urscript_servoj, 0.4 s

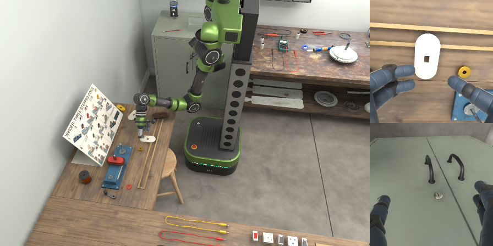R joints 53 -16 109 -38 -94 -52, 216 -531 680, 17 -37 -91, 98 12 13, 126, tips 0 -75 146, 12 74 147, -12 74 147. L joints 31 8 113 -37 -97 -137, 411 510 844, -8 4 -100, 2 100 4, 44, tips 0 31 129, 12 -30 131, -12 -30 130. Torso joints 540. Base. Camera -20 1511 2175, 12 -64 -76, -99 -17 -1
servoj([0.9196, -0.2807, 1.9108, -0.6677, -1.6381, -0.9139]) # right
rq_move(0) # right
set_thumb([0.000, -0.075, 0.146]) # right
set_index([0.012, 0.074, 0.147]) # right
set_middle([-0.012, 0.074, 0.147]) # right
servoj([0.5431, 0.1480, 1.9755, -0.6540, -1.6951, -2.3856]) # left
rq_move(165) # left
set_thumb([0.000, 0.031, 0.129]) # left
set_index([0.012, -0.030, 0.131]) # left
set_middle([-0.012, -0.030, 0.130]) # left
set_torso([0.540])
set_base([0.000, 0.000, 0.0000])

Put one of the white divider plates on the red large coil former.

servoj([0.5286, 0.1353, 1.9581, -0.6583, -1.7157, -2.3827]) # left
set_thumb([0.000, 0.032, 0.129]) # left
set_index([0.012, -0.030, 0.130]) # left
set_base([0.000, 0.000, -0.0002])
